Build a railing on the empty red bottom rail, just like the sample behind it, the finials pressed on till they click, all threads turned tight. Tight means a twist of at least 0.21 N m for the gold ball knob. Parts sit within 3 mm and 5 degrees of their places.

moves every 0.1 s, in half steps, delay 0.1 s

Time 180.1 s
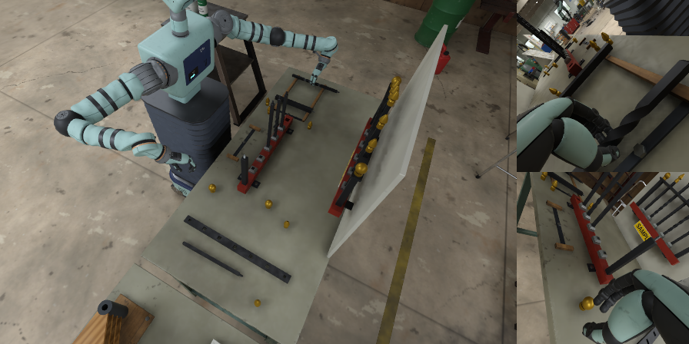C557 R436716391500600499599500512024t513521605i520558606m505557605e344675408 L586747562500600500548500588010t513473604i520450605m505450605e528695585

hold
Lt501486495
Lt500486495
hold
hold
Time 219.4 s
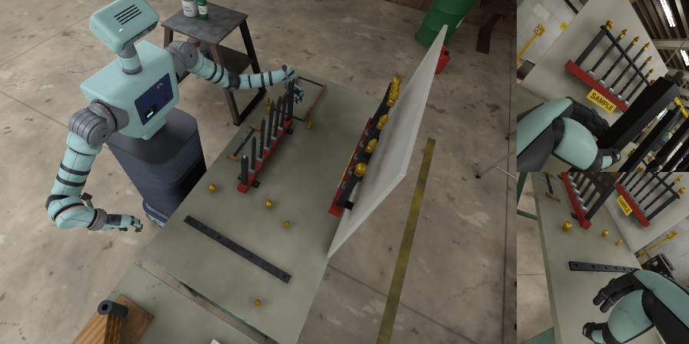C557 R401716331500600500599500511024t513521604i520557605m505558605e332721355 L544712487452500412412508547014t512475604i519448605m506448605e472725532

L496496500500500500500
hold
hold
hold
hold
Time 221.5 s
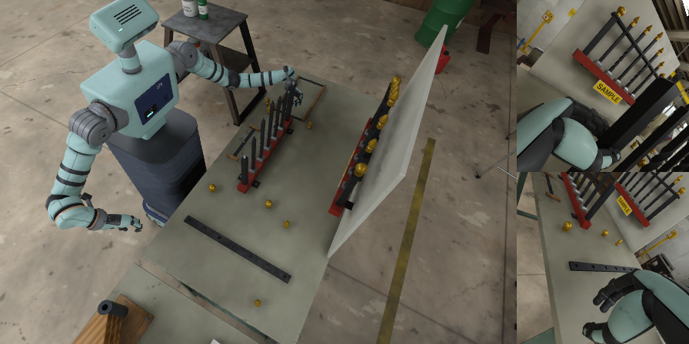C557 R400716331500600500599500511024t513521604i520557605m505558605e332721355 L544716486452501412412497548014t512475604i519448605m506448605e472724533

L498530501
L496524500
L496512500
hold
L497496499
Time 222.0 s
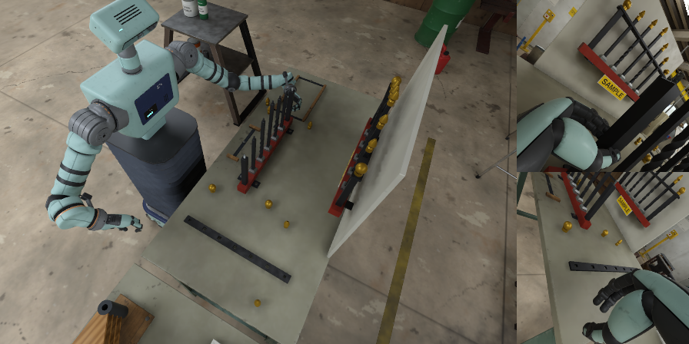C557 R401716331500600500599500511024t513521604i520557605m505558605e332721355 L544723486452501412412497548014t512475604i519448605m506448605e472725532

hold
hold
Lt503484495i499508497m499508496
Lt501495499i500503499m500503499
Lt500501500i500499500m500499500
Lt500501500i500498500
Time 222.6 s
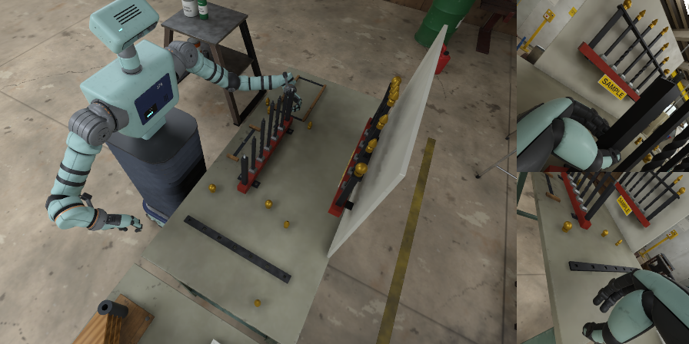C557 R401716331500600500599500511024t513521604i520557605m505558605e332721355 L544724486452501412412497548016t512477604i519448605m506448605e472725532

Lt501501500i500498500m500498500
Lt501502500i500498500m500498500
L498500501t501505500i500495500m500493500
Li500493500m500493500
hold
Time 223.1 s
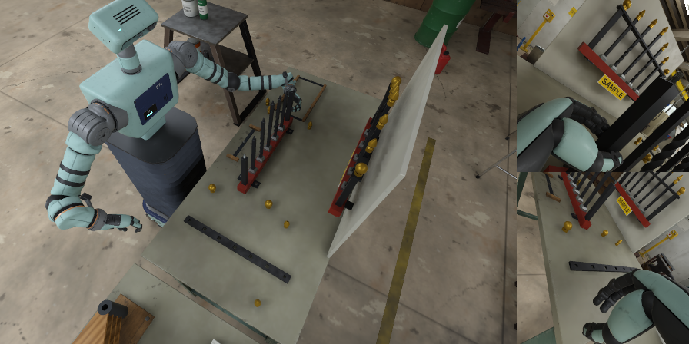C557 R400716331500600500599500511024t513521604i520557605m505558605e332721355 L544723486452501412412497548025t512480604i519443605m506442605e472725532

Li501497500m499498500
hold
hold
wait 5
L504498511
L510498522
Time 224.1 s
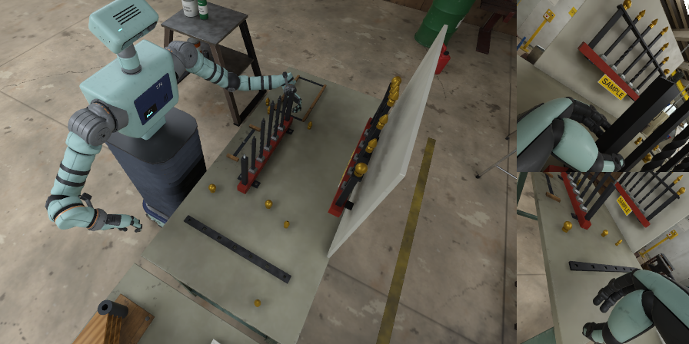C557 R400716331500600500599500511024t513521604i520557605m505558605e332721355 L544724486452501412412497548031t512482604i520439605m505439605e472725532

L518496533
L523496542
L518496538
L512496526
L505496513
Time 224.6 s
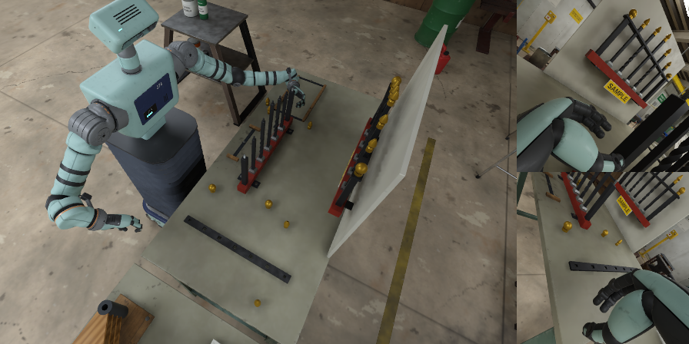C557 R400716331500600500599500511024t513521604i520557605m505558605e332721355 L549724495452501412412497548031t512482604i520439605m505439605e478718533

hold
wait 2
Li500499500
Lt500504501i499495502m500503499
Lt500512501i497487502m499514490
Lt500520500i496480500m499524473
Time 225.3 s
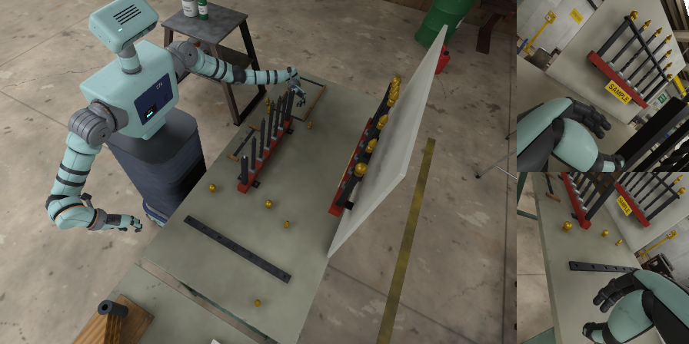C557 R400716331500600500599500511024t513521604i520557605m505558605e332721355 L550724496452501412412497548034t512485605i520435606m505441604e480717533

Lt500522499i495479498m500519465
Lt500517498i495485497m501509470
hold
hold
hold
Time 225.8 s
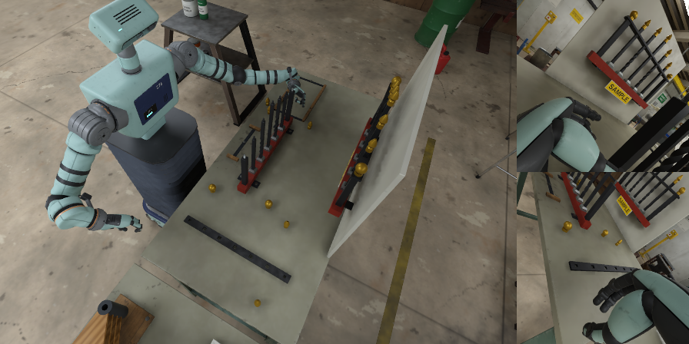C557 R400716331500600500599500511024t513521604i520557605m505558605e332721355 L550724496452501412412497548060t512510603i513411604m505463564e479717533

Lm500500499
Rt499497501i499505501m500497498
Rt500487502i498515502m499486488
Rt500477500i497524500m499480474
Rt500475498i496525497m500484465
Rt500480497i495517497m501493472
Ri496508498m501498486
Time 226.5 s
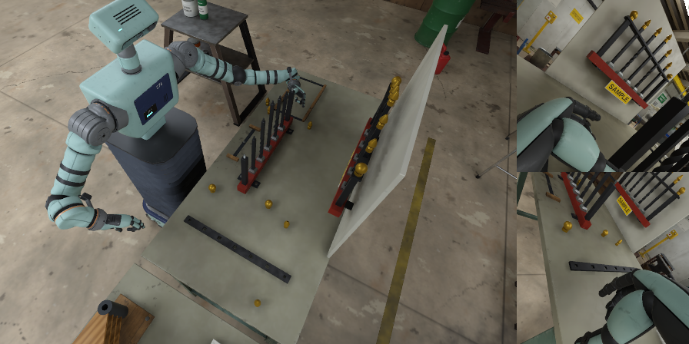C557 R400716331500600500599500511046t513501605i517581606m504537579e332721355 L550724496452501412412497548061t512510603i513411604m505463562e479717533

Rm500499495
Rm500500497
L496496502499500498500t500498501i500503501
L491494505502502495500t501493501i500508501
L483492507506502490500t501490498i500511497
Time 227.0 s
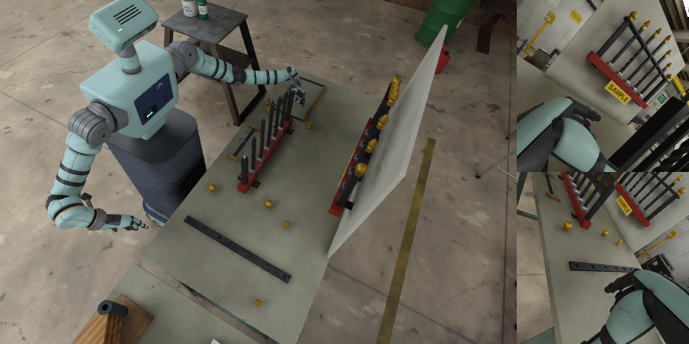C557 R400716331500600500599500511061t513489603i513589604m505536563e332721355 L550723497452501413413498548059t512509604i513413604m505463562e479717533

L470490512509504484500t500489493i500512491
L457486517512506475500t500492494i500512487
L446484518514508472500i500510490e459524525
L440482515515510469500t496502492i500503495
L433482511515512469500i500502499
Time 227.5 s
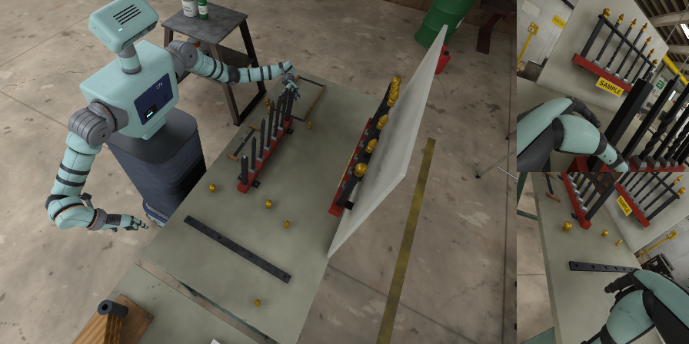C557 R400716331500600500599500511061t513489603i513589604m505536563e332721355 L539721500450522416416510553031t514492607i513433592m505463562e471721539

L427484508515516469500t499500488
L421486505514520472500t499499493
L416486500513522474500t499497495
L410488494513524474500t500495498e453512523
L406488490512526475500t500498500i500503499e453512519
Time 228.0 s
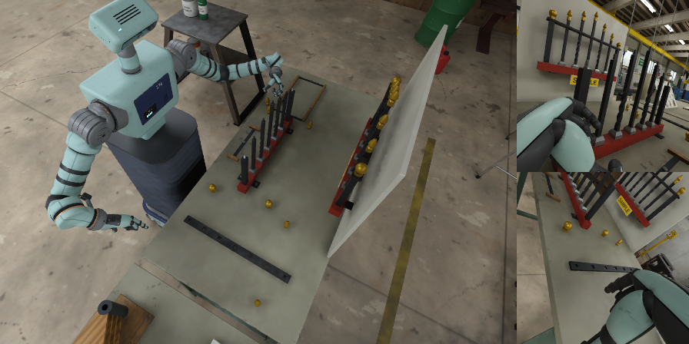C557 R400716331500600500599500511061t513489603i513589604m505536563e332721355 L518719502447548430430523568030t513491591i513434592m505463562e458726548

L400490488511528478500t500499500i500500499e452506524
L398492489510530481500t500499499i500499500e451502527
L401492490507528485500e454500525
L410492490506526485500e459498520
L434494493504520491500e472496515
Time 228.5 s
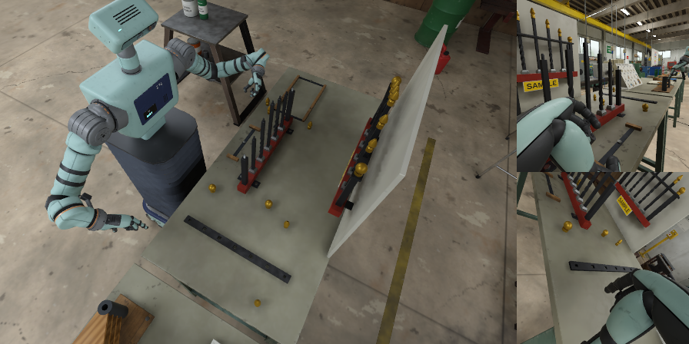C557 R400716331500600500599500511061t513489603i513589604m505536563e332721355 L491718499444565449453527584027t513488590i513434591m505463562e444728554

L460496497503514496500e484496509
L479498500501508497500e493498504
hold
hold
hold
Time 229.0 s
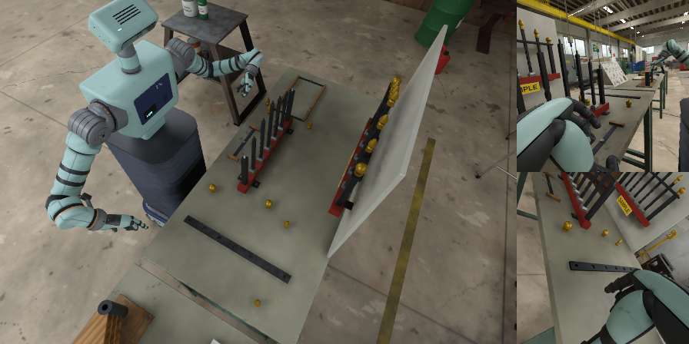C557 R400716331500600500599500511061t513489603i513589604m505536563e332721355 L483718499443568455462527589027t513488590i513434591m505463562e439728556

B500497499
B501490496
B503481492
L495494491 B504470488
B505461484
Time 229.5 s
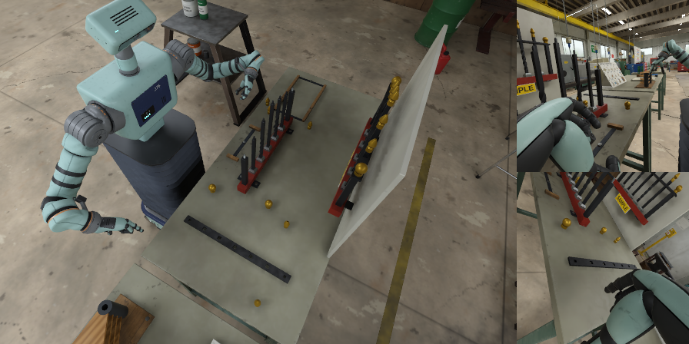C557 R396716326500600499600500509061t513489603i513589604m505536563e329721351 L482718492442568455464527589027t513488590i513434591m505463562e439728551

B507453481
B507446478
B507440476
B508437474
B509434473
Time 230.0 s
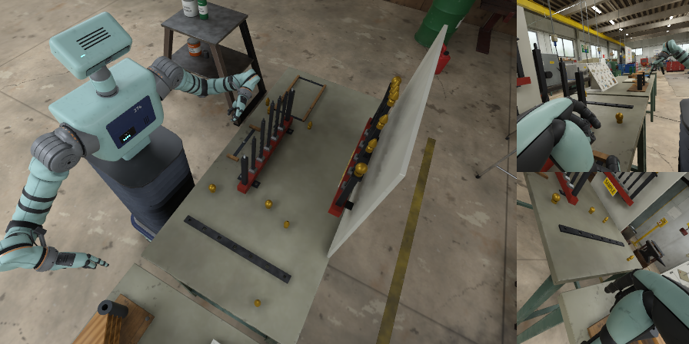C557 R374716298500600500600500501061t513489603i513589604m505536563e311721331 L473718456438568461471527592027t513488590i513434591m505463562e435728522

B508434473
B508436474
B508439475
B507444477
B506450480
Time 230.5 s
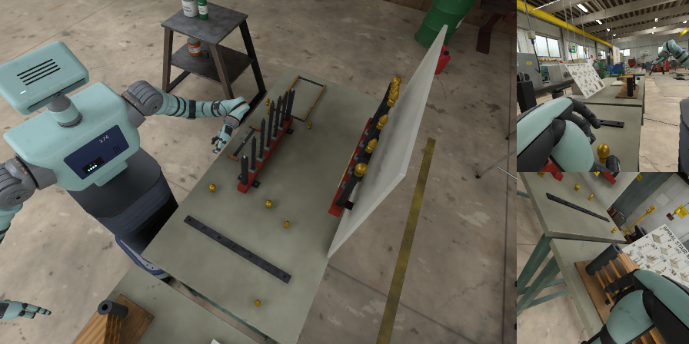C557 R341717264501600500600499490061t513489603i513589604m505536563e280721302 L457717411435568468481527595027t513488590i513434591m505463562e426728477

B506458483
B505467487
B503477491
B501488495
hold
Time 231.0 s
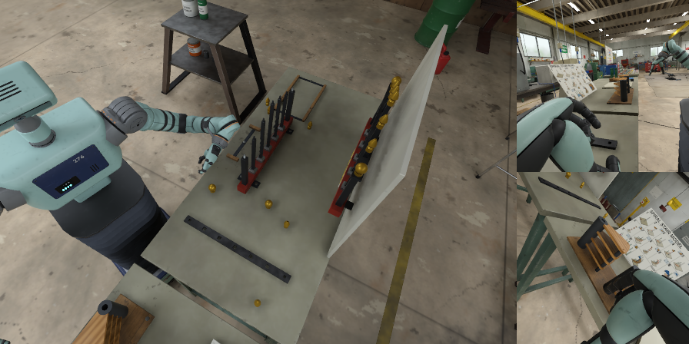C557 R326717251501600500599499486061t513489603i513589604m505536563e268721292 L449717393433568471485527595027t513488590i513434591m505463562e421728461

hold
hold
hold
hold
hold
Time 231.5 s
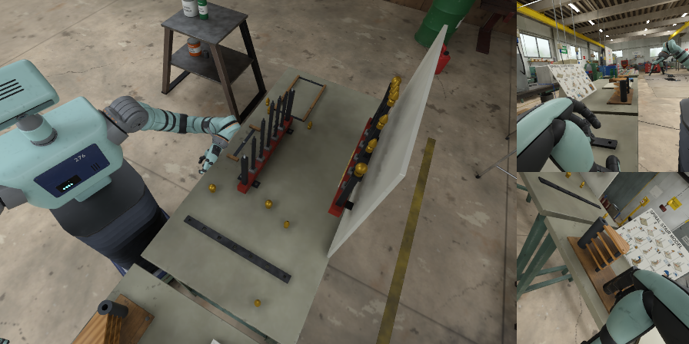C557 R327716252500600500599500486061t513489603i513589604m505536563e267721292 L449718393433568470485527595027t513488590i513434591m505463562e420728460

hold
hold
L495496491500502497500
L488494473502506490500
L479492451502510482500
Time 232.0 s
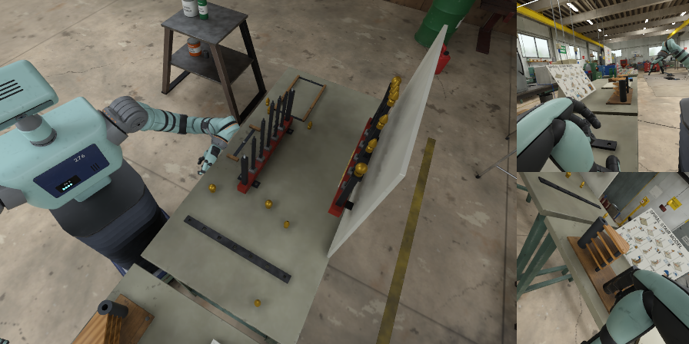C557 R327716252500600500599500486061t513489603i513589604m505536563e267721292 L448717392434570472487527595027t513488590i513434591m505463562e421728460

L471490431502514476500e530516453
L466488420504518472500e542514439
L465484415504520469500e549508432
L469486417503520468500e552502430
L477492420503520468500e552498427
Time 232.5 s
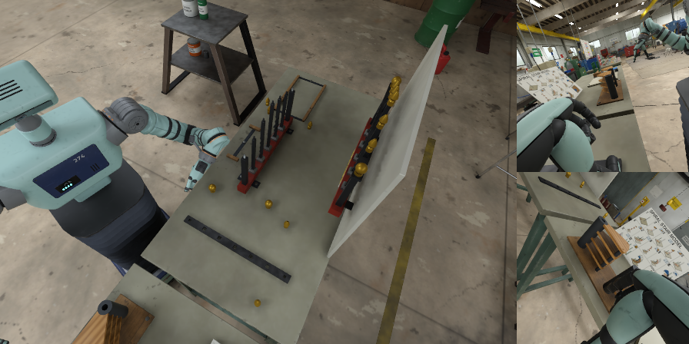C557 R327716252500600500599500486061t513489603i513589604m505536563e267721292 L441715371450585484509524597027t513488590i513434591m505463562e431730446

L490502427503520468500e545496425
L504512434503520468500e534496428
L519526441503520468500e522498433
L533540447504520469500e508504438
L548554455502518470500e495512442
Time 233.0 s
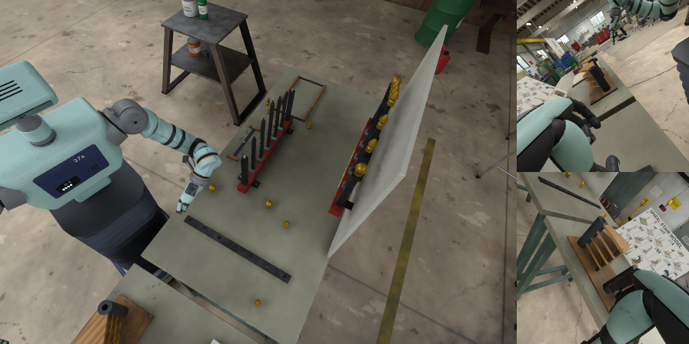C557 R327716252500600500599500486061t513489603i513589604m505536563e267721292 L442720353476597495534513593027t513488590i513434591m505463562e442729427

L559562464502518470500e486516447
L553566472502516473500e478520453
L543562479502512479500e472520458
L530546488502506485500
L516528496500504492500
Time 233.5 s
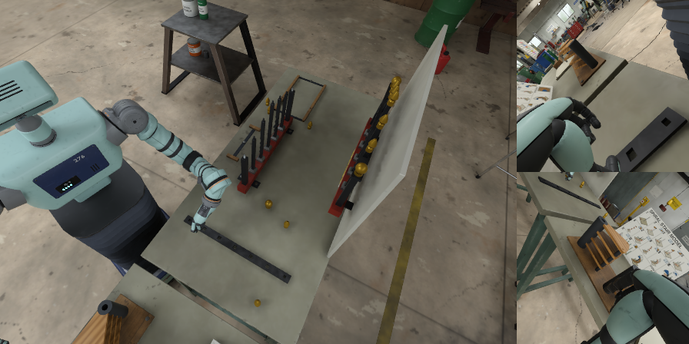C557 R327716252500600500599500486061t513489603i513589604m505536563e267721292 L456737344497600500549502587027t513488590i513434591m505463562e438733413

L506514500499502496500
L501502501500500497500
L500498503
hold
hold
hold
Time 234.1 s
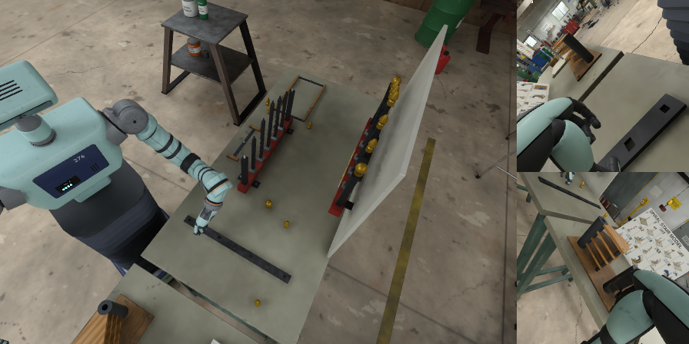C557 R327716252501600500599499486061t513489603i513589604m505536563e267721292 L458740343500600500550500587027t513488590i513434591m505463562e436735411

L497512503
L497528503
L499536501e466520488
L499538501
L499534501
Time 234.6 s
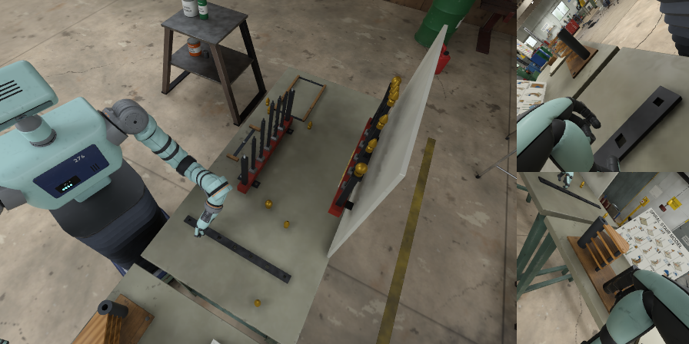C557 R326716252501600500599499486061t513489603i513589604m505536563e267721292 L458747343499600500550500587027t513488590i513434591m505463562e431737410

L500524503
L500516503
L500508503499500499500
L499502501
hold
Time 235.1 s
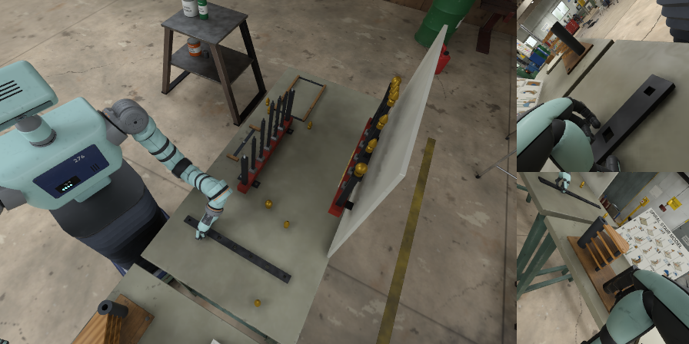C557 R326716252501600500599499486061t513489603i513589604m505536563e267721292 L458753343500600500550500587027t513488590i513434591m505463562e426740409

L500500503t502500500
hold
Lt500498500i500503500
Lt500496500i501505500
hold
L500500503t500497500i500504500
Li500504501
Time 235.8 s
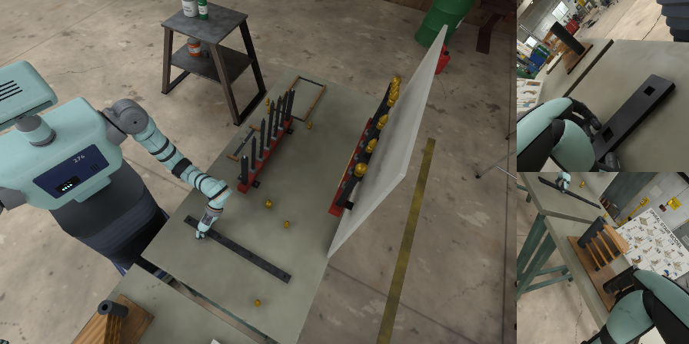C557 R326717252501600500599499486061t513489603i513589604m505536563e267721292 L458753343500600500550500587021t514485590i514438591m505463562e426740409

Lt500498500i500504501
Lt500497500i500504501
Lt501496500i501504500
Lt500499500i500502500
Lt500493498i501507497m500500498
Lt501487496i502513495m500500497
Lt502485495i503514494
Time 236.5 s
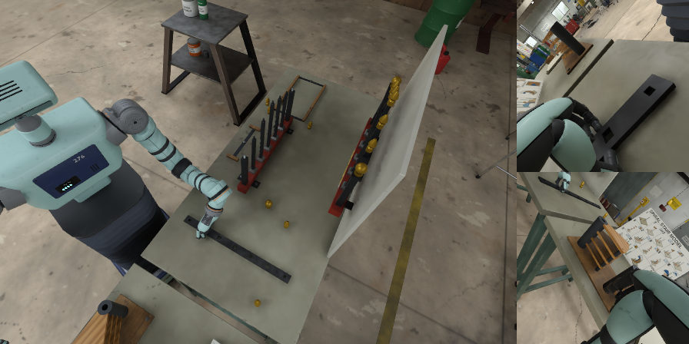C557 R326717252501600500599499486061t513489603i513589604m505536563e267721292 L458753343500600500550500587016t514481590i514443591m505463561e426740408

Lt502484494i503516493m500500497
hold
Lt501484494m500500497
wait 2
L500496503501500501500m500500498
L500492503
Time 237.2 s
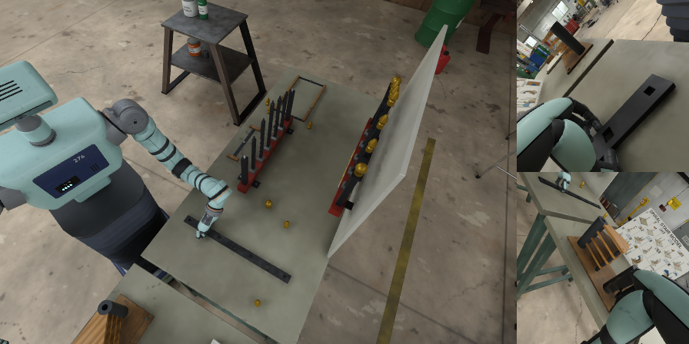C557 R326717252501600500599499486061t513489603i513589604m505536563e267721292 L458753343500600500550500587015t514480591i515442591m505463556e426740409

L499482501501500504500
L493474501503498506500m500500498e517492501
L469474493503492506500e500500497
L444476481501486504500e480508494
L429480465501480504500e473510492
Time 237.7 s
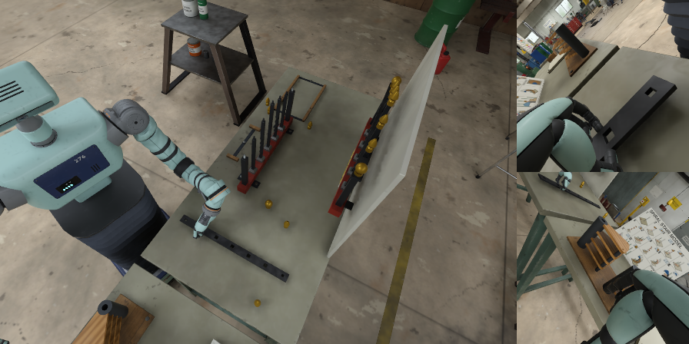C557 R327716252500600500599500486061t513489603i513589604m505536563e267721292 L453749342496600502546500589015t514480591i514443592m505463553e428739409

L425482449500476503500e475508488
L431488435501472501500e488504484
L439492426499470501500e505496482
L449494419499470501500e514492474
L459494415499470501500e514486459
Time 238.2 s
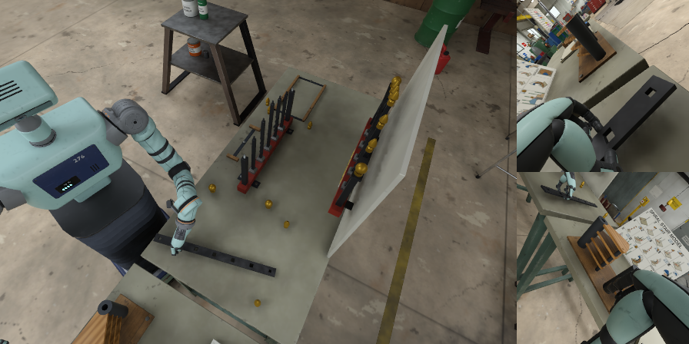C557 R327717252500600500599500486061t513489603i513589604m505536563e267721292 L435747325494600502522499597015t514480591i514443592m505463553e424740405

L469494411497470500500e524478453
L476492407497468500500e537468449
L486494406497468500500e533464439
L496494408499470499500e528458433
L503498412497470497500e526452434
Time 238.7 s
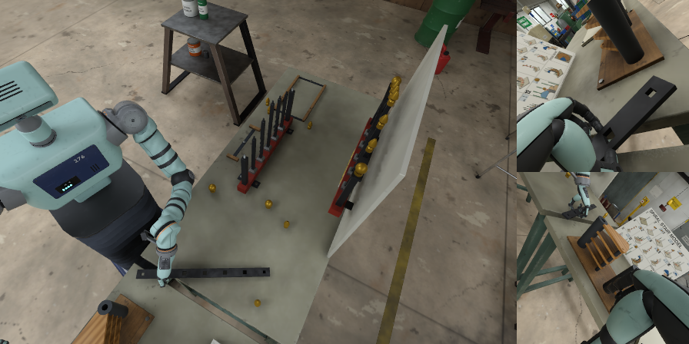C557 R327717252500600500599500486061t513489603i513589604m505536563e267721292 L428747299493600500493499600015t514481591i514443592m505463553e431733391

L507502422499474496500e525450441
L507514452499482493500e520462462
L505522479499492490500e516478485
L503516494500498492500e514486495
L503512503500498494500e513490499
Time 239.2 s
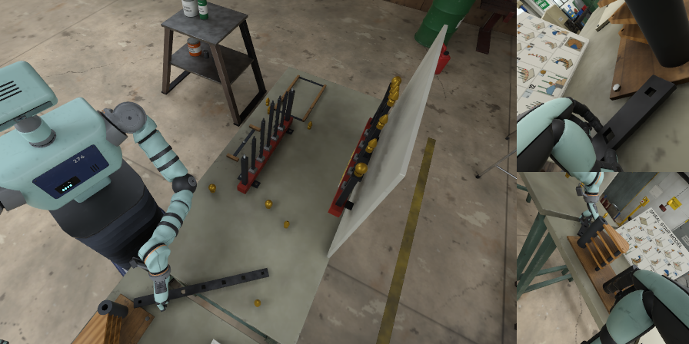C557 R326716252501600500599499486061t513489603i513589604m505536563e267721292 L429751284499600500477500597015t514481591i515443592m505463553e437723379

hold
hold
hold
L503508503
L501496501500500500500
hold
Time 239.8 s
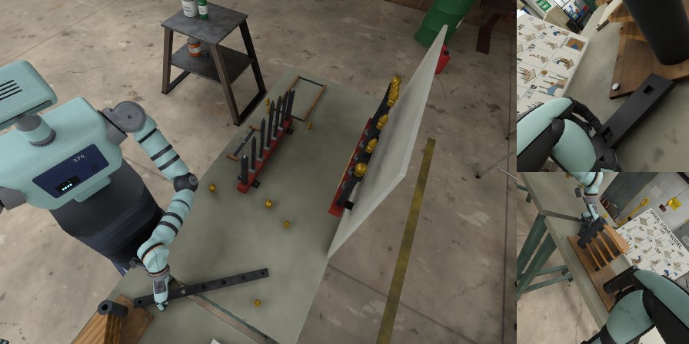C557 R326716252501600500599499486061t513489603i513589604m505536563e267721292 L429751284500600499476501597014t514480590i515443591m505463553e438721378

hold
hold
hold
L500494503500500500500
hold
hold
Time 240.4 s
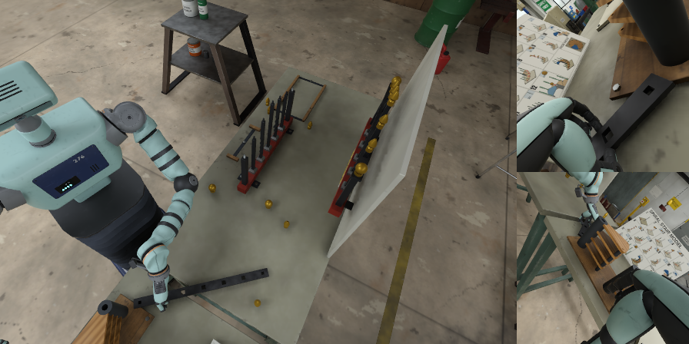C557 R326717252501600500599499486061t513489603i513589604m505536563e267721292 L429751284500600499477501597014t514480590i515443592m505463553e438721378

hold
L500496503t502488496i502513495m500499500
Lt501496499i501505499m500499500
Lt500501500i500499500m500501500
L500498503m500501500
Lt499502500i499498500
Lt499503500i499498500
Lt499506501i499494500m500500501
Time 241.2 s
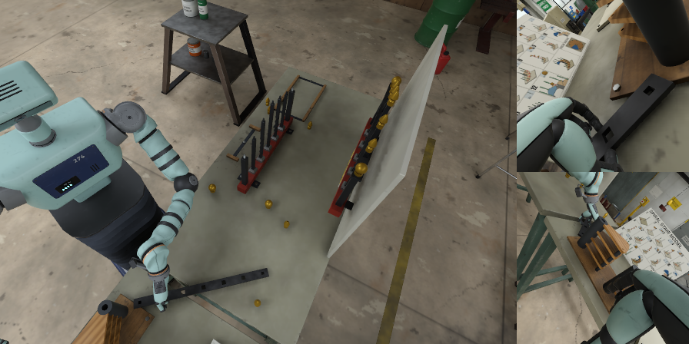C557 R326716252501600500599499486061t513489603i513589604m505536563e267721292 L429751284500600499476501597017t514481591i514441592m505463553e438721378

Lt499507499i499493499m500500505
Lt500504499m500501506
Lt500501499m500501506
Lm500500504
Lm500499503
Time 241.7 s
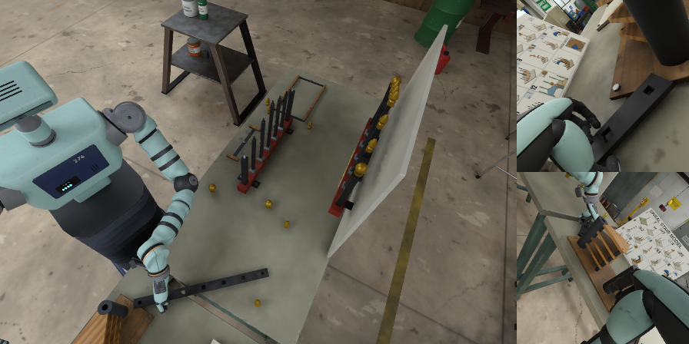C557 R326717252501600500599499486061t513489603i513589604m505536563e267721292 L429751284500600499476501597026t513488590i513433591m505464559e438721378

Li500501500
hold
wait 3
L500496503503500500500
hold
hold
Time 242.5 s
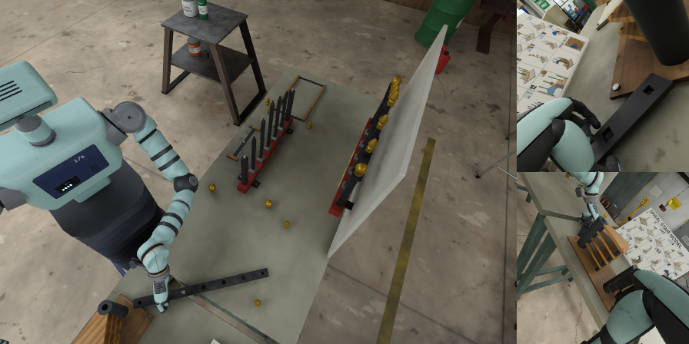C557 R326717252501600500599499486061t513489603i513589604m505536563e267721292 L429751284500600500476500597026t513488590i513434591m505463562e438721378

hold
L501490504
L503480506
L500452506497500500500
L493428504
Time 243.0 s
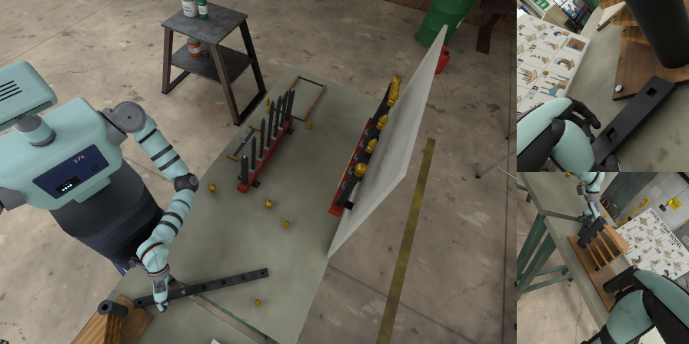C557 R326717252501600500599499486061t513489603i513589604m505536563e267721292 L430746284500600499476501597026t513488590i513434591m505463562e439720378

L476436495
L459458489500498500500e498476466
L448492483e504470469
L448518483501500501500e502474473
L464524490501500501500e496488484
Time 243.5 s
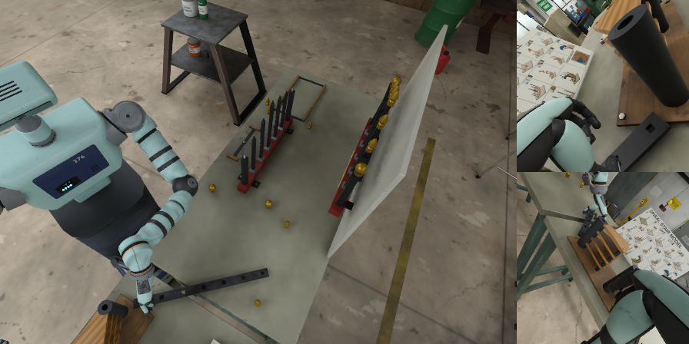C557 R326717252501600500599499486061t513489603i513589604m505536563e267721292 L419739280500600499476501597026t513488590i513434591m505463562e440714371

L480518499
L491508503
hold
hold
hold
R511488506503502500500t500505501i500495501 L513496505
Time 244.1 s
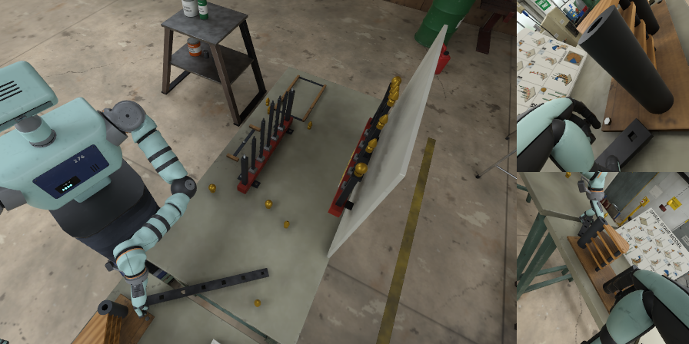C557 R326716252501600500599499486061t513489603i513589604m505536563e267721292 L416742280500600500475500597026t513488590i513434591m505463562e439714370

R524478511507504502500t500509500i499490498 L531494510
R542464516513508505500t500512495i500489494 L555492517
R560450523518512505500t500513489i500488487 L574492521
R573440528521514505500t500512488i500489489e517428427 L590492526
R578434528524514505500t500508493i500495496e529420423 L597490527
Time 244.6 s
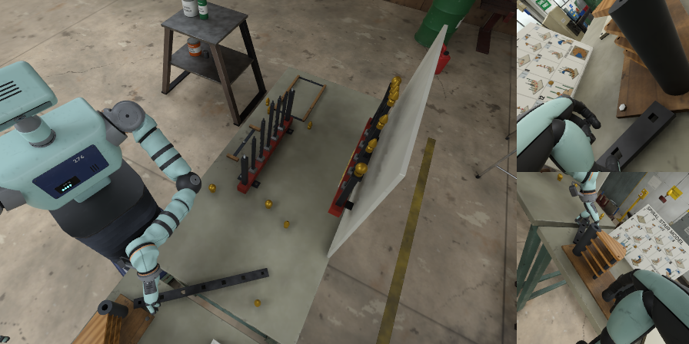C557 R335710255498600510598504480039t513503599i513574598m505536563e266711282 L427742282500600500476500597026t513488590i513434591m505463562e444713375

R581434528524514505500t500504499i500498500m500500499 L600490527
R582438530524516505500t500498499i500500499m500501500 L600490527
R582448532522518506500t500500499i500502500e553420442 L600490527
R584464534520520509500t500504499i500497499m500500499e563434450 L600488527
R589486540517522512500t500501499i500500499m500499500e578450455 L600490527500502500500
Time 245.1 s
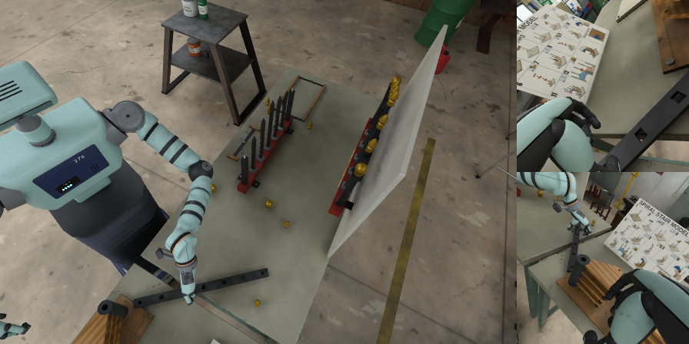C557 R358694263493595532593518469031t513509592i513568593m505537562e276686263 L455740289500600500476500597026t513488590i513434591m505463562e454708385

R593504541514524515500i500500499e595470458 L600490527
R595516543509524516500t500505498i501495498m500500499e606486464 L601490529
R592520546507524516500t500501499i500498499m500501500e611494473 L601490529
R586520545501526516500e610492482 L600488527
R579520544495528515500m500500501e606488491 L594490527500500500500
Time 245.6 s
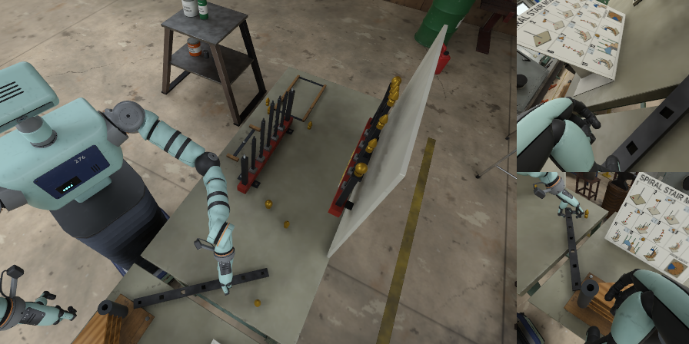C557 R383696274486588544580537452024t513514591i513565591m505536562e302677252 L483738296499600500477500597026t513488590i513434591m505463562e460702390

R571518541488528514500e602484498 L580498524
R564518539484528512500e597480505 L562508519
R560524535481528509500e592480510 L538510511
R556530527480528508500e586486516 L517510506
R546542517477528505500e570500517
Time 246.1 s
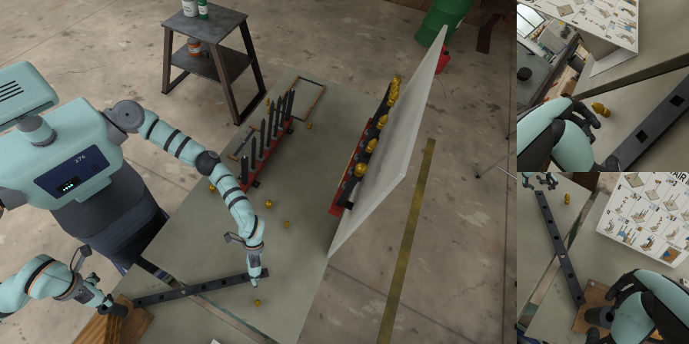C557 R402702284485591539559540430026t513512591i513566591m505537563e329671252 L503739301498600500477500597026t513488590i513434591m505463562e461697386

R537554507475526499500
R530564500472524493500
R526570495471522492500
R526574492471522492500
R524574491472522493500e542544524
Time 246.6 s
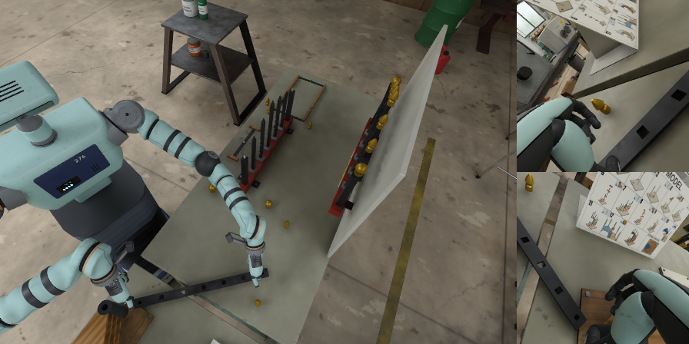C557 R413719284492598520539521410027t513512591i513566591m505537563e343674257 L504740302499600500477500597026t513488590i513434591m505463562e460697386

R520568495475518493500e537546525
R516562496479514495500
R509546497486510497500 L497496503
R503528500
R500512503
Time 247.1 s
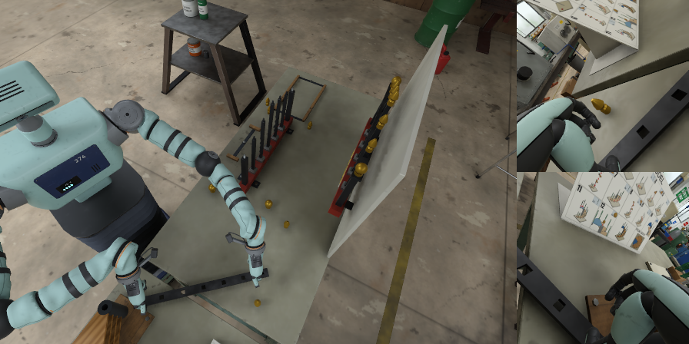C557 R418737281498600501524501403027t513512591i513566591m505537563e352683262 L504740302499600500477500597026t513488590i513434591m505463562e460697386

R499502501499500499500
hold
hold
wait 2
L496496501
R497498503 L494496500
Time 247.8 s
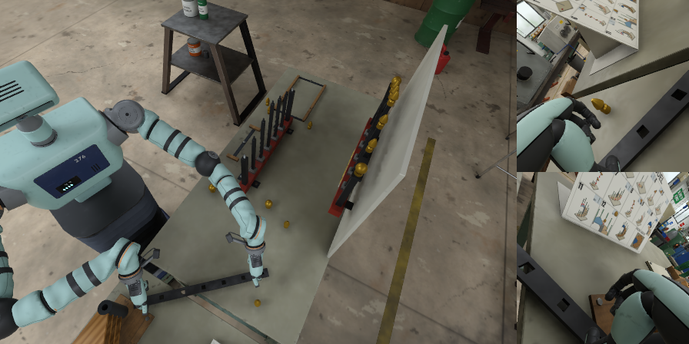C557 R419739281499600500524500403027t513512591i513566591m505537563e352685263 L504740302499600500477500597026t513488590i513434591m505463562e460697386

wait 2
R499496501
hold
R497504500 L496502501499500501500
R497520500 L496518501
R497532500 L497532503
